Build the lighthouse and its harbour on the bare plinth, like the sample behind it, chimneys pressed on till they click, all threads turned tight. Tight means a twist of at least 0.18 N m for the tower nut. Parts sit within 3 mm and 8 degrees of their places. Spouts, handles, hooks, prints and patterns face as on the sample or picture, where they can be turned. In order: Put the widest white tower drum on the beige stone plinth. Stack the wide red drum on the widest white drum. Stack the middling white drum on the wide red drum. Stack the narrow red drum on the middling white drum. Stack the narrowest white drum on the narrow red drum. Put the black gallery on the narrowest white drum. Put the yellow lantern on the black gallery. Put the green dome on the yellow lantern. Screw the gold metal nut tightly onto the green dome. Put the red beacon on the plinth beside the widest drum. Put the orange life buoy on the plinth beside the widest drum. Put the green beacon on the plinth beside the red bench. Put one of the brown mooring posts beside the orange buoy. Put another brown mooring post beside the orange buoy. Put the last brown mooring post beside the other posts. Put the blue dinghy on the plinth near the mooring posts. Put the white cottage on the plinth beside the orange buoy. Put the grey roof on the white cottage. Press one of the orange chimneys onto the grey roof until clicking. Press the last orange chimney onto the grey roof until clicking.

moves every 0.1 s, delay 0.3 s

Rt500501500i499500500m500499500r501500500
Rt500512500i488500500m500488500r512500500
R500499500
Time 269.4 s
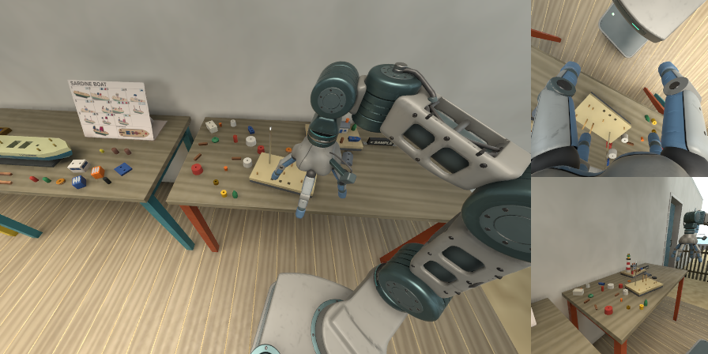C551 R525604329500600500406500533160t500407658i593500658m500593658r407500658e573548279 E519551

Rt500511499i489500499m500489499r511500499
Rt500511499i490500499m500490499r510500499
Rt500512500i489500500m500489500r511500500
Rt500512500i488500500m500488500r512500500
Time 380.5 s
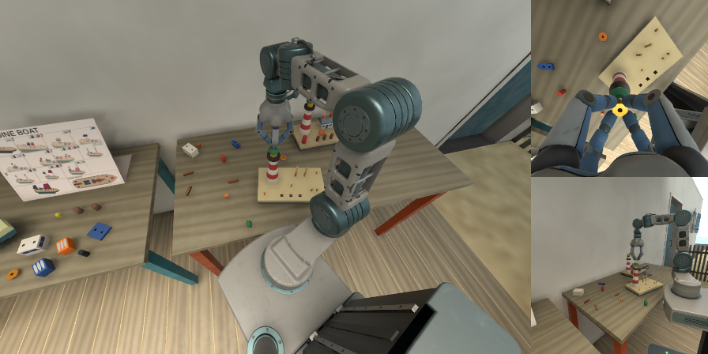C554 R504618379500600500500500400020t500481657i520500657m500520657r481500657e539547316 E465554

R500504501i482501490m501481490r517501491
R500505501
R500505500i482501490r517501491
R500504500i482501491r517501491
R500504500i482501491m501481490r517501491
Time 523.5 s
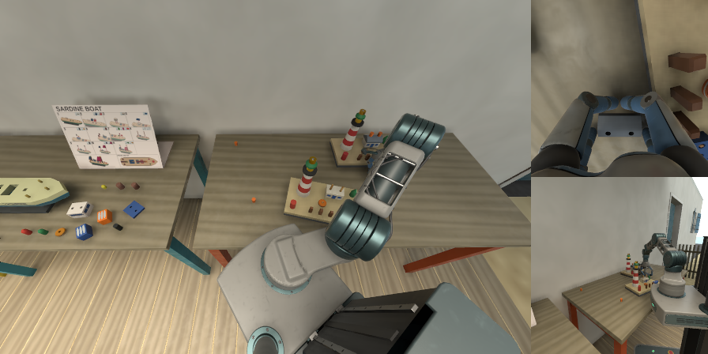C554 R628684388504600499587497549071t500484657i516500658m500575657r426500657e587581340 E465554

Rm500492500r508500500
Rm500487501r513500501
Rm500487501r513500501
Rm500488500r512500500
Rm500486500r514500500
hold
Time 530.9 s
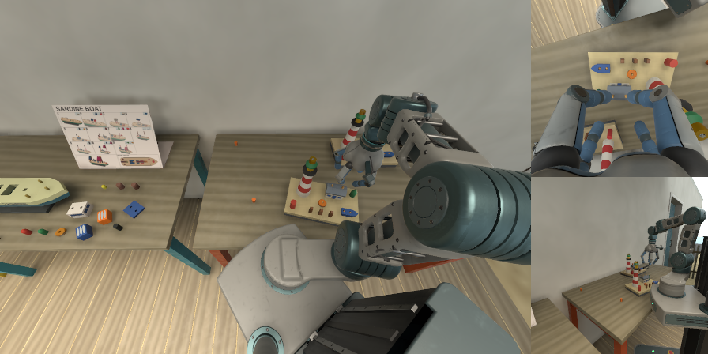C554 R567627346501600505447497585062t500469657i531500658m500550657r448500658e552547274 E465554

R439496506t500503499i496500498m500497499r504500499
R435505506t500509497i487500495m500490496r510500496
R434507506498500500500t500499500i501500500m500497500r503500500
R434508506
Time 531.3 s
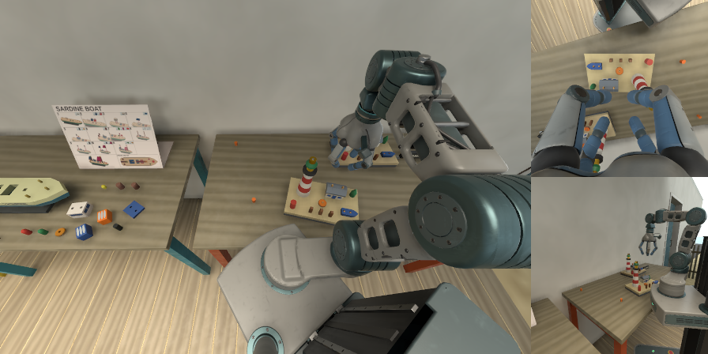C554 R553609348501600504448497585048t500469657i531500658m500536657r463500658e554548273 E465554

R434508506
R435508505499499502500
R435509505e477496536
R436514506e470497536
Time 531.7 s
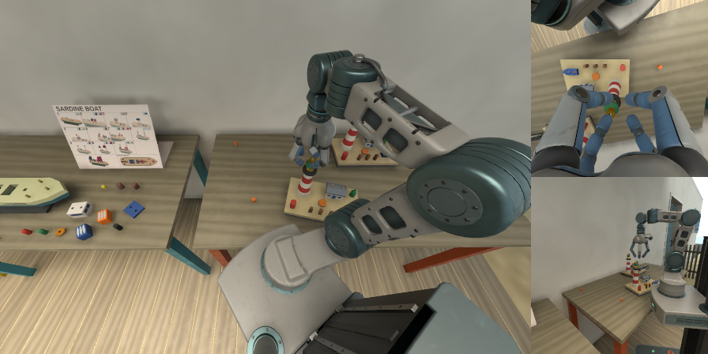C554 R526612350502600502448499585041t500471657i528500656m500531656r469500657e558548285 E465554

R440522505499500501500
R453537505
R468552504
R483561501
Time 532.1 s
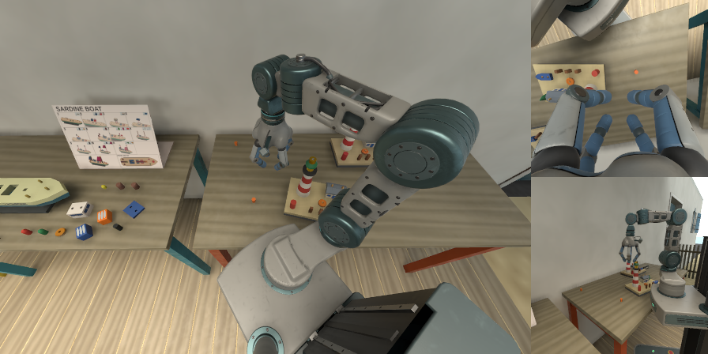C554 R495617353501600501448500585043t500469657i531500657m500531657r468500658e545547306 E465554

R493564500
R499564500
R501563500
R500557499e478512514
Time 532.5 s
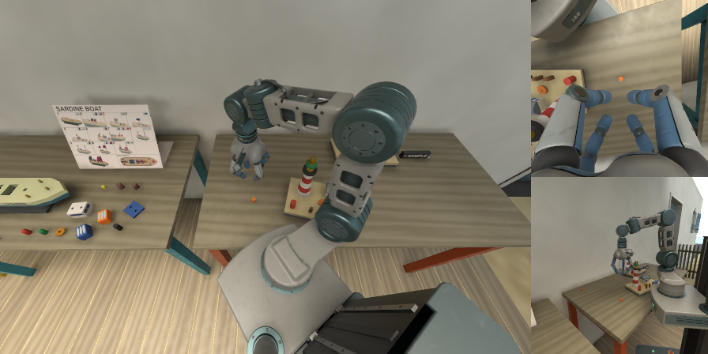C554 R483636354501600500448501585043t500469657i531500657m500531657r468500658e537548313 E465554

R500548499
R501537499
R500528500
R500515500
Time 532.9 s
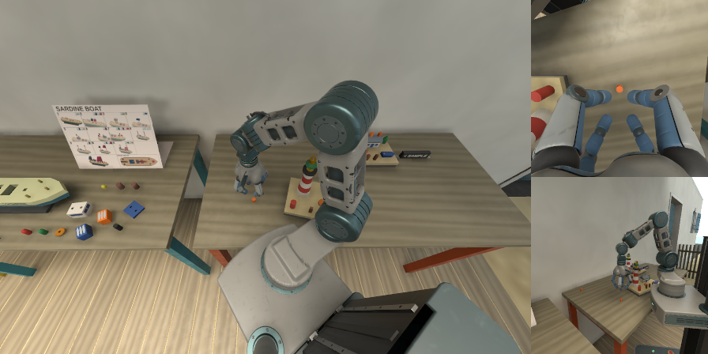C554 R483663354501600500448501585043t500469657i531500657m500531657r468500658e527552320 E465554

hold
hold
hold
hold
